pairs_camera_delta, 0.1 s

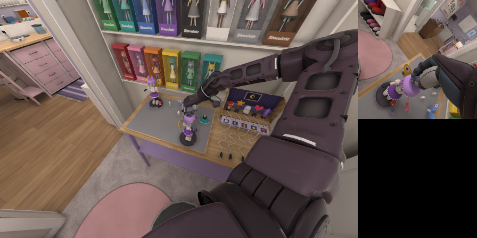R 51 -23 576, 0 64 77, -100 -5 5, 0, tips 13 33 103, 20 43 104, 9 50 105, -8 36 48, -18 35 43. Base. Head -31 49. Camera 1488, -2 -64 -76

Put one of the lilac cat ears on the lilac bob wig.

position x=+0 y=+0 z=+2 rotation rx=-0.4 ry=+0.2 rz=-0.3 grip=-1 thumb thumb_x=+3 thumb_y=+23 thumb_z=-11 index index_x=-2 index_y=-8 index_z=-3 middle middle_x=-4 middle_y=-15 middle_z=-6 ring ring_x=+0 ring_y=+0 ring_z=+0 little little_x=+0 little_y=+0 little_z=+0 | base forward=+0 left=+0 turn_left=+0.0 | head pan=-0.1 tilt=+0.0
